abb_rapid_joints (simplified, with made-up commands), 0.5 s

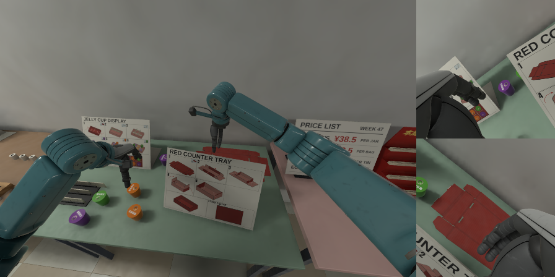R joints 75 14 -61 78 52 -105 71, 526 -75 1106, -35 12 -93, 88 -30 -38, 34, tips 15 22 124, 21 70 126, 4 71 125. L joints 37 38 -27 130 33 -104 44, 443 221 1104, 1 0 -100, -100 0 -1, 96, tips 15 12 123, 21 -106 124, 4 -106 125. Torso joints 424. Base. Camera 119 -8 1491, 77 -7 -64, -9 -100 0
T_ROB_R: MoveAbsJ [75.2,13.8,-61.2,78.1,52.0,-104.6,70.8], v10, fine, tool0;
T_ROB_R: g_MoveTo 33.9;
T_ROB_R: Set_thumb [15.2,21.8,124.4];
T_ROB_R: Set_index [21.0,70.5,125.5];
T_ROB_R: Set_middle [4.2,71.0,125.4];
T_ROB_L: MoveAbsJ [37.2,38.1,-27.3,129.5,32.7,-104.1,43.8], v10, fine, tool0;
T_ROB_L: g_MoveTo 96.0;
T_ROB_L: Set_thumb [15.2,12.0,123.1];
T_ROB_L: Set_index [21.2,-105.7,124.2];
T_ROB_L: Set_middle [4.1,-106.2,125.3];
Set_torso [423.7];
Set_base [0.0,0.0,0.0];

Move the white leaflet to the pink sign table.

T_ROB_R: MoveAbsJ [73.0,14.9,-61.7,80.6,51.2,-103.6,71.5], v40, fine, tool0;
T_ROB_R: g_MoveTo 22.0;
T_ROB_R: Set_thumb [15.2,27.3,124.1];
T_ROB_R: Set_index [21.0,64.3,125.1];
T_ROB_R: Set_middle [4.2,65.0,125.2];
Set_base [-0.1,-0.1,0.0];
